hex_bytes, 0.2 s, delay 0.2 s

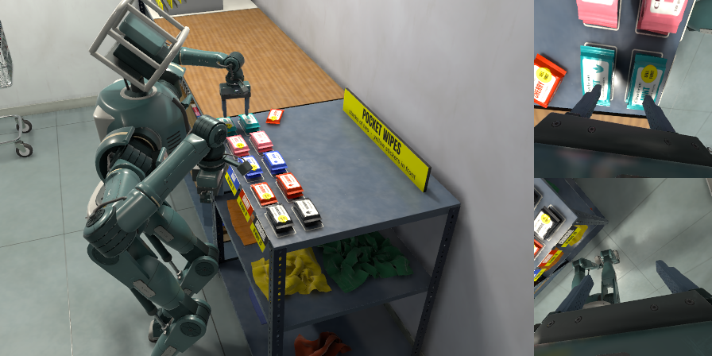R -123 815 1021, -1 100 0, -14 0 -99, 110. L -113 1001 1821, 0 100 -1, -97 0 -23, 73. Base. Camera 1065, 0 58 81, 100 -1 0

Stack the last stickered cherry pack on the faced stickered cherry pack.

8008008008008008000007195BC8018057F099E55C800800800
